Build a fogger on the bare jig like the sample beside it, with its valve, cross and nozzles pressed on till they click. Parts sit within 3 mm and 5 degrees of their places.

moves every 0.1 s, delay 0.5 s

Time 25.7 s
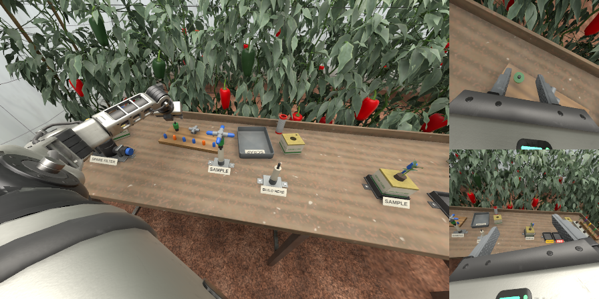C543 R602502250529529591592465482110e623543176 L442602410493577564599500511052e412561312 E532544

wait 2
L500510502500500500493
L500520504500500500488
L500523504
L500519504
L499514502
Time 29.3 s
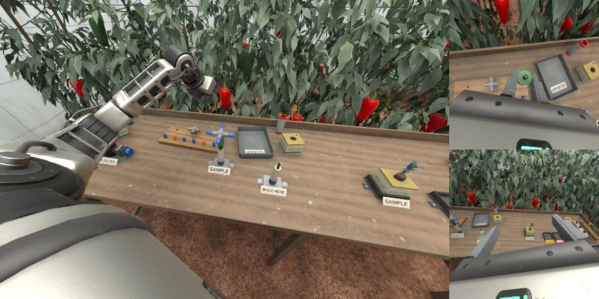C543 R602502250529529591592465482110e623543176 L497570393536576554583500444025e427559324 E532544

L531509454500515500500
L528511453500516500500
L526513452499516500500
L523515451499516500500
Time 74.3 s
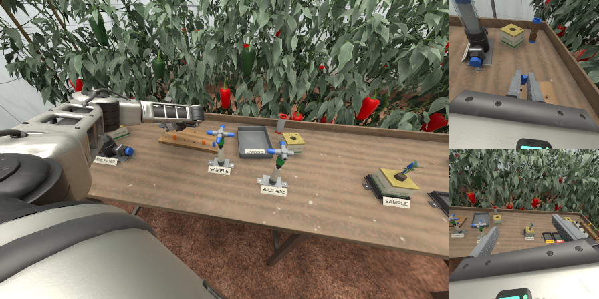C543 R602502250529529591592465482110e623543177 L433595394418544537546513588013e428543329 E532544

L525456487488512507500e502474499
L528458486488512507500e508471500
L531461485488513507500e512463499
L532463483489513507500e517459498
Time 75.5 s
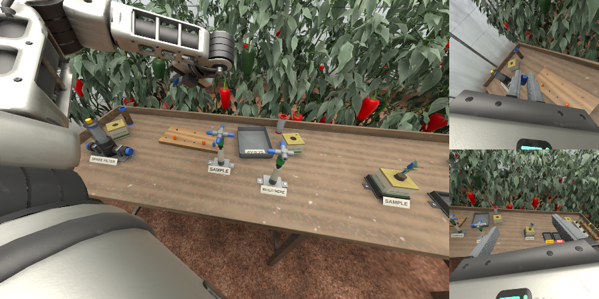C543 R602502250529529591592465482110e623543176 L468542376432546557569566529013e438501326 E532544

R500500500 L546492476488513506500e538475482
L546496476488513506500e536484485
L546500476488513507500e536492489
L546503476488513507500e538492486
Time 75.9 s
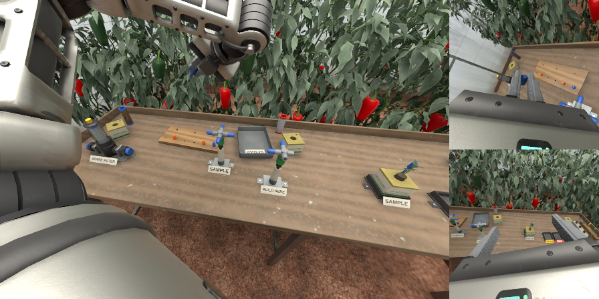C544 R602502250529529591592465482110e623543176 L487534366438549561564577503013e452489322 E532544

L546507476488513507500e537496486
L545509476488513506500e536503490
L544514476488513506500
L544517477488513506500e536508489
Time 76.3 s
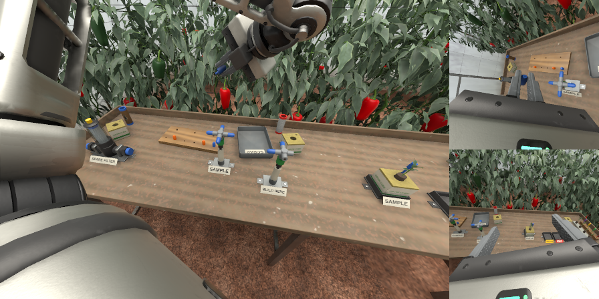C543 R602502250529529591592465482110e623543176 L510532354446556563553581474013e468482316 E532544

L543521478488513507500e537508485
L541523478489513507500
L539527479489513506500
L537531480488513506500
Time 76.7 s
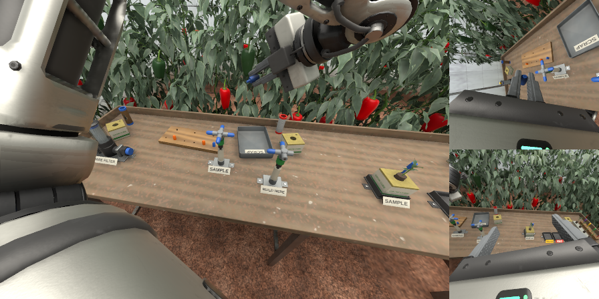C543 R602502250529529591592465482110e623543176 L527535345451561562540579453013e484482311 E532544

L535535482488513507500
L532537483488513507500
L529540485488513506500
L525541487489512506500
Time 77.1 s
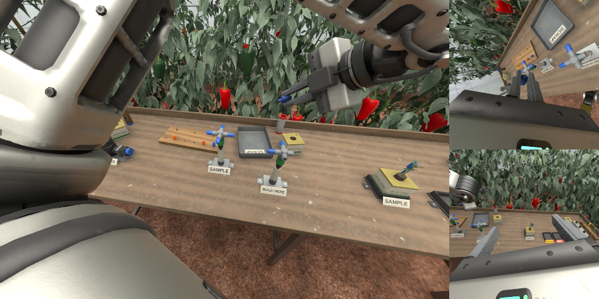C543 R602502250529529591592465482110e623543176 L547547335457568559518571432013e500488307 E532544

L518535490491510505500
L512525493494507503500
L507514496496504502500
L503506498498502501500
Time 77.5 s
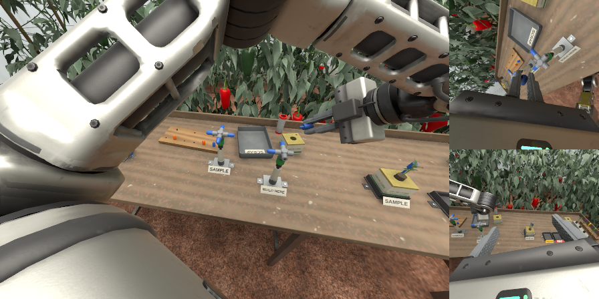C543 R602502250529529591592465482110e623543176 L561564328461574554497558418013e512500305 E532544

L501502500
hold
hold
hold
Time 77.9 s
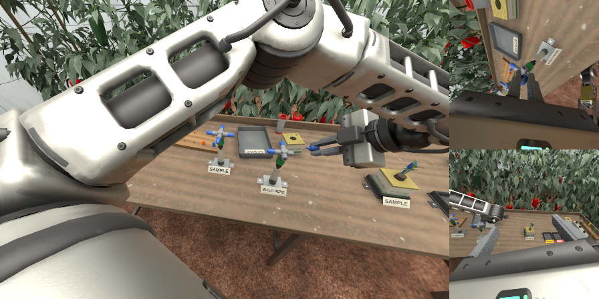C543 R602502250529529591592465482110e623543176 L565573325462577551487551415013e518509303 E532544

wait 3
L500509506
L500519512500501499500
L500525515e499517509
L500525516e497523512
L496517511
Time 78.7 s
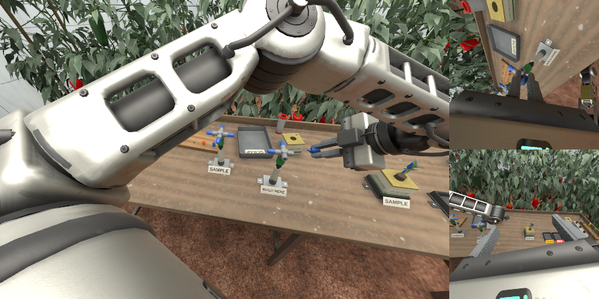C543 R602502250529529591592465482110e623543176 L566574325462577551487550415013e518510303 E532544

L492507506500500499500
L491501502
L493500501
L495501501
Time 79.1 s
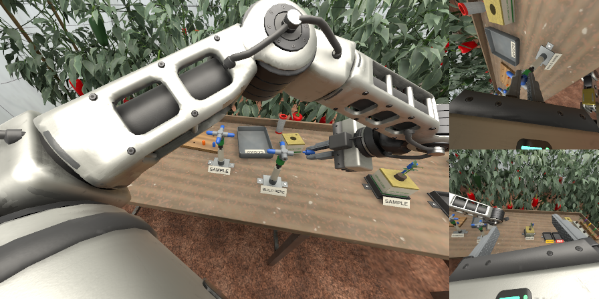C543 R602502250529529591592465482110e623543176 L566582330463577551486550415013e518517306 E532544

L494501502
L490500502
L486501503
L482501505
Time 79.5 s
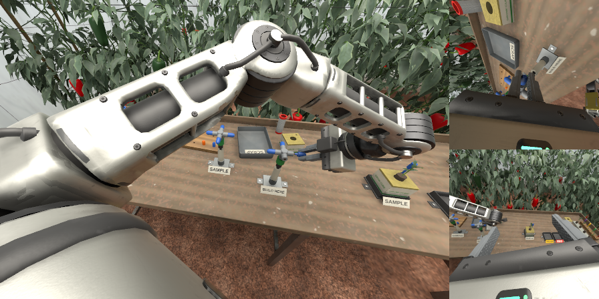C543 R602502250529529591592465482110e623543176 L563585332464578552487550415013e515517310 E532544

L479502506
L480502506
L483502505
R496499501 L483502505
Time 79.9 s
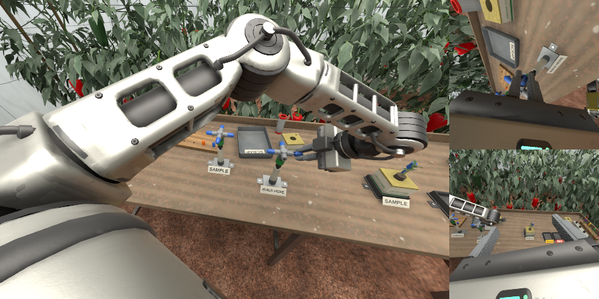C543 R602502250529529591592465482110e622543176 L561585333465578552486550415013e512515312 E532544

L484502505
L489501504
R496498500 L494501502
L498500501
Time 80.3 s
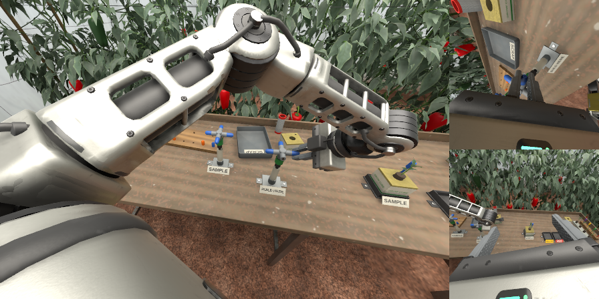C543 R602502250529529591592466482110e622543176 L558585333467579552486550415013e509514314 E532544

L502500500
L502500499
R500500499 L503499499
hold
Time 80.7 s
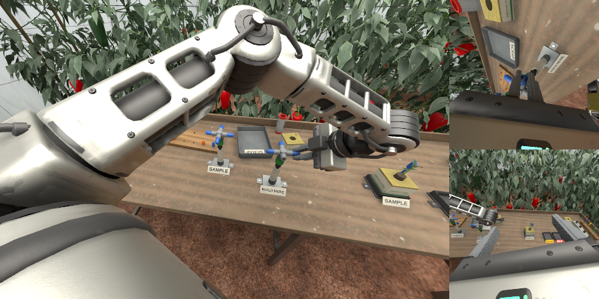C543 R602502250529529591592465482110e622543176 L559585333466579552487550415013e511515313 E532544

hold
hold
L503499498500501500520
hold
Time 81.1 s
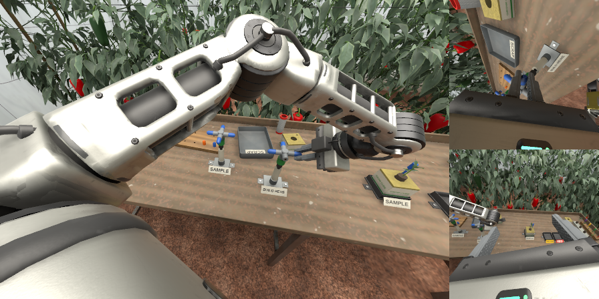C544 R602502250529529591592465482110e623543176 L560585333463578551487550414013e514516311 E532544

R500500501 L503499499
R500500501
L502495497
L506486491
L512477493499500498500
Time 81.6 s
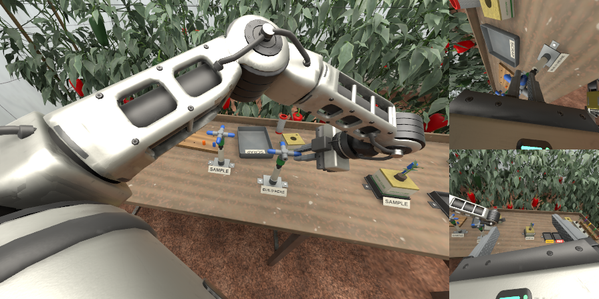C544 R602502249529529591592465482110e623543176 L561585332463578551486550415033e514516311 E532544

L515471504498500496500
L515470520497501493500
L513473535495501491500
L508478545494502490500
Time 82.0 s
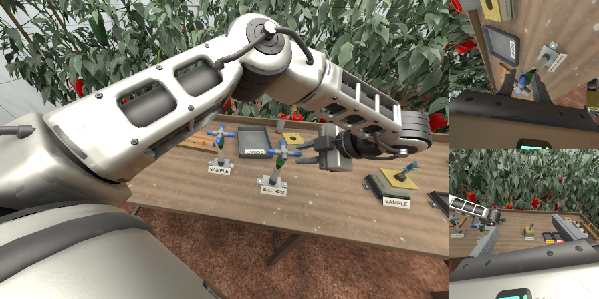C544 R602502250529529591592465482110e623543176 L563581330464578551486550414033e515515310 E532544

L504482549494502490500
L499485550495502489500
L495488550495502489500
L490491550495502490500
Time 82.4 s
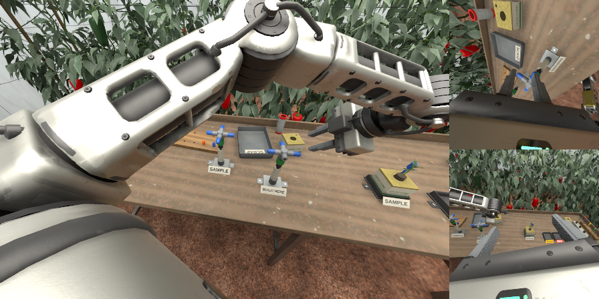C543 R602502250529529591592465482110e623543176 L569569341473584547491546412033e513511310 E532544

L485495549494502490500
L479498546494502489500
L473501543495502489500
L468505538495502490504
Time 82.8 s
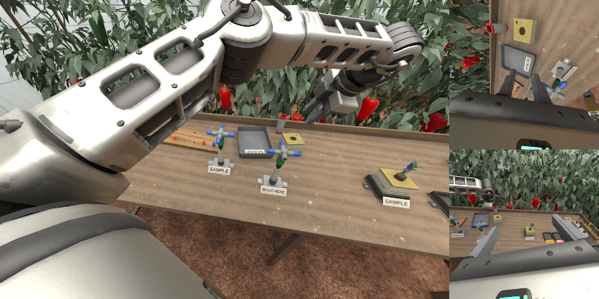C543 R602502250529529591592465482110e623543176 L568563360487590541494540409033e506511317 E532544

L463508532494502490500
L459512525494502489500
L456515519495501489500
L455519512495501490500
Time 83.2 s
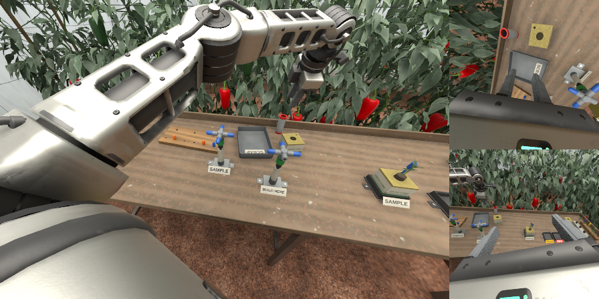C543 R602502250529529591592465482110e623543176 L557562382504595532498532405035e496514325 E532544

L455521506494502490500
L455523502494502490500
L455525498494502490500
L457527494494502490500
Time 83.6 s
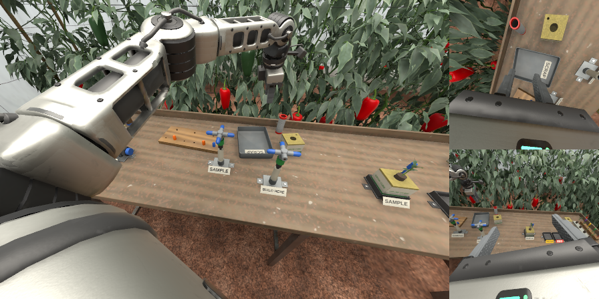C544 R602502250529529591592465482110e623543176 L541567391518595525500525403037e474517334 E532544

L459529491494502490500
L461531489494502490500e456518488
L462533487494502490500e461516486
L464535486494502490500
